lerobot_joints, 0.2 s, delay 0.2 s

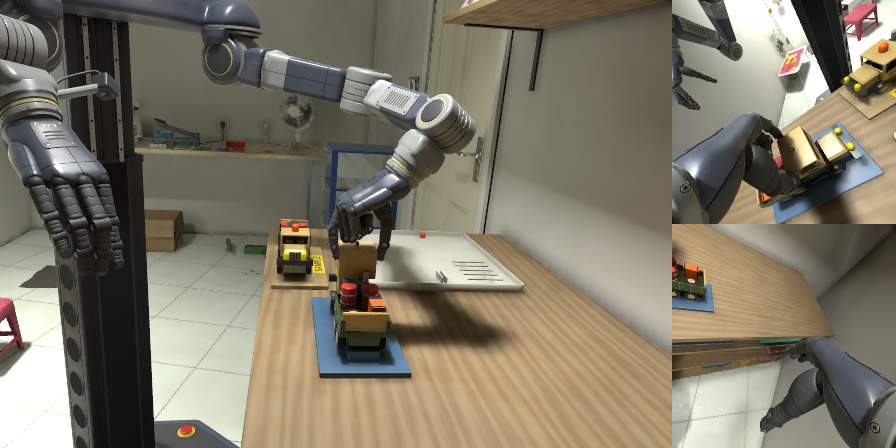R joints 80 40 -65 128 41 -98 17, 400 -288 203, 0 0 -100, 100 0 0, 96, tips 15 -12 123, 21 106 124, 4 106 125, -13 107 122, -28 104 102. L joints 16 81 -91 44 118 -96 -110, 519 86 138, 0 1 -100, 74 67 1, 35, tips 14 -13 124, 15 -81 125, 6 -45 62, -10 -43 56, -22 -41 51. Torso joints 630. Base. Camera 928 -538 387, -57 78 -27, 80 60 6
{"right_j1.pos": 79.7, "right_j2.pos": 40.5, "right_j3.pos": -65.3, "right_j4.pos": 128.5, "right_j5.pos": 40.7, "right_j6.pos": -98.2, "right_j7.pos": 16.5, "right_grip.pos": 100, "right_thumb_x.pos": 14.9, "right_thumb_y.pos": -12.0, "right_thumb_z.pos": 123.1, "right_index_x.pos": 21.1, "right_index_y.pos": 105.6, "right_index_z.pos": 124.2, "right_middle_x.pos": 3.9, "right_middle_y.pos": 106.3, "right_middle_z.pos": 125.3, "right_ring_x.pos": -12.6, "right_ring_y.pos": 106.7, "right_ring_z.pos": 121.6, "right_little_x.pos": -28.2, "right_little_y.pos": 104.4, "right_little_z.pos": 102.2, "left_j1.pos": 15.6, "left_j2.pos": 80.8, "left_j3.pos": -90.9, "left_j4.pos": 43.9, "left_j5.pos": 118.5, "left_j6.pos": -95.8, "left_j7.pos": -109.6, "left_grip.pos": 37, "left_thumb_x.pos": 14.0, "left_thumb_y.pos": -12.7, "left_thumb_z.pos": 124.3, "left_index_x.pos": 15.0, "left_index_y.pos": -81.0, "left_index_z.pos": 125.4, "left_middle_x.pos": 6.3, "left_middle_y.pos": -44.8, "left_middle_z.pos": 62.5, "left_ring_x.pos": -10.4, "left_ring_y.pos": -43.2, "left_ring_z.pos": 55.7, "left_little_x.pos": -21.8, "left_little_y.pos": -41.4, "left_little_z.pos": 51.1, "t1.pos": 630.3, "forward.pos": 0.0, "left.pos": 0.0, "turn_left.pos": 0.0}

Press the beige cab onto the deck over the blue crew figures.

{"right_j1.pos": 79.7, "right_j2.pos": 40.4, "right_j3.pos": -65.4, "right_j4.pos": 128.5, "right_j5.pos": 40.7, "right_j6.pos": -98.2, "right_j7.pos": 16.5, "right_grip.pos": 100, "right_thumb_x.pos": 14.9, "right_thumb_y.pos": -12.0, "right_thumb_z.pos": 123.1, "right_index_x.pos": 21.1, "right_index_y.pos": 105.6, "right_index_z.pos": 124.3, "right_middle_x.pos": 3.9, "right_middle_y.pos": 106.3, "right_middle_z.pos": 125.3, "right_ring_x.pos": -12.6, "right_ring_y.pos": 106.7, "right_ring_z.pos": 121.6, "right_little_x.pos": -28.2, "right_little_y.pos": 104.3, "right_little_z.pos": 102.2, "left_j1.pos": 14.9, "left_j2.pos": 78.1, "left_j3.pos": -91.1, "left_j4.pos": 42.1, "left_j5.pos": 116.7, "left_j6.pos": -94.3, "left_j7.pos": -111.5, "left_grip.pos": 21, "left_thumb_x.pos": 17.0, "left_thumb_y.pos": -45.1, "left_thumb_z.pos": 116.9, "left_index_x.pos": 18.5, "left_index_y.pos": -48.0, "left_index_z.pos": 117.4, "left_middle_x.pos": 6.3, "left_middle_y.pos": -44.8, "left_middle_z.pos": 62.4, "left_ring_x.pos": -10.2, "left_ring_y.pos": -42.7, "left_ring_z.pos": 55.6, "left_little_x.pos": -21.3, "left_little_y.pos": -41.2, "left_little_z.pos": 51.7, "t1.pos": 630.4, "forward.pos": 0.0, "left.pos": 0.0, "turn_left.pos": 0.0}
